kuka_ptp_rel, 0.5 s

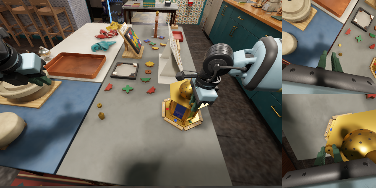R joints 122 46 -102 111 -85 83 -23, 465 -213 171, 0 0 -100, 100 -6 0, 23. L joints 120 69 -81 123 -101 91 65, 479 336 286, 42 7 -90, 19 -98 1, 16. Torso joints 442. Base. Head 0 47. Camera 174 0 554, 68 0 -73, 0 -100 0

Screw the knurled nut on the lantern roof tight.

R: PTP_REL {A1 1.26, A2 -0.31, A3 -1.87, A4 -0.02, A5 0.51, A6 -1.37, A7 60.60}
R: GRIP(0.3)
L: PTP_REL {A1 -0.16, A2 0.04, A3 -0.09, A4 -0.01, A5 -0.09, A6 -0.13, A7 -0.03}
